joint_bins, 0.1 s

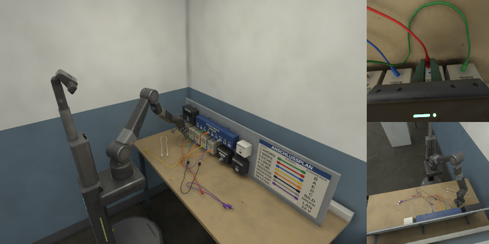R joints -21 57 76 -18 28 38, 704 149 64, 37 -1 -93, 4 100 0, 10. Torso joints 545. Base. Camera -244 -1195 1053, 50 74 -45, 82 -57 -3

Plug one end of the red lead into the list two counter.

128 130 125 127 127 127 0 128 128 128 128
